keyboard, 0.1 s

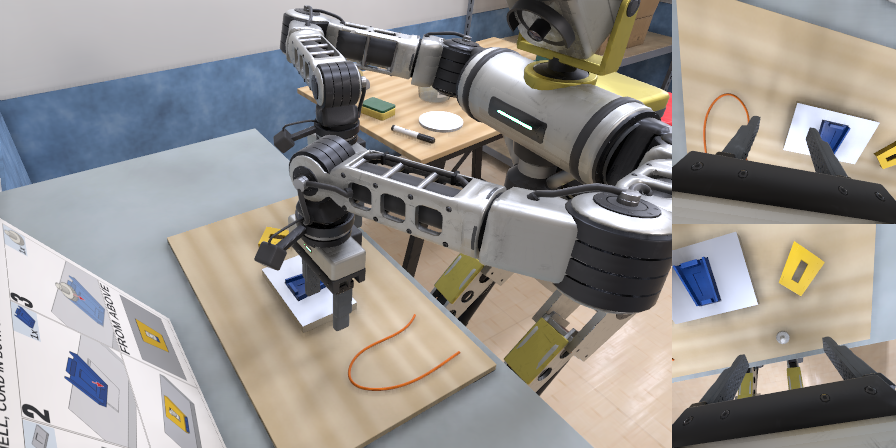R -1 474 693, 0 100 0, -52 0 86, 103. L -16 486 476, -1 100 0, -52 0 85, 65. Base. Camera 555, 0 60 80, 100 1 0

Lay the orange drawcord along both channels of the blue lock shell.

R> d11 f1 s20 q1 L> d4 s10 q11
